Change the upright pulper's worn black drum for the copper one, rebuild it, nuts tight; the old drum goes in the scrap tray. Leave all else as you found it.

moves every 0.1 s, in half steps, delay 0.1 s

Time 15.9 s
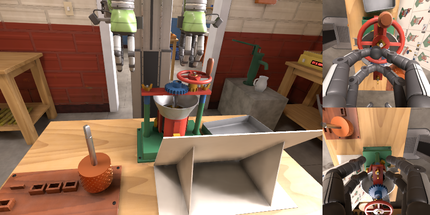C530 R476539378500600500486500599039t518472646i518528646m482528646r482472646e455498450 L525537390500600500514500401015t519515645i518483645m482496645r482504645e536498464

L462528591t499480492i500529486m500527484r500473484
L482542597t500482493i501526488m500524486r500476486
L504556594t500483493i500524489m500522487r500478487
L520564586t500483493i500522490m500521488r500479488
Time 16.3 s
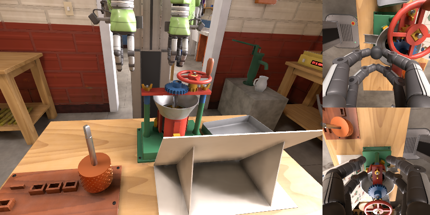C530 R476538379500600500486500599039t518472646i518528646m482528646r482472646e455498450 L517543408500600499514499401017t518517646i518483645m482495645r482505645e535508479

L527580572t500484493i500521491m500520489r500480489
R505498503 L528592557t500485494i500520492m500519490r500481490
R520498506 L526600539e515542554
R539500507 L524604525i500519492m500518490r500482490
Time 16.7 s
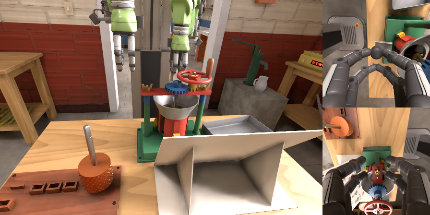C530 R477538379500600500486500599039t518472646i518528646m482528646r482472646e455498450 L522560424500600499514499401017t518517646i518483645m482495645r482505645e540522495

R562500510 L522606515
R581498514 L522606507t500486494
R596498516 L521608503m500517491r500483491
R601498517 L519608504
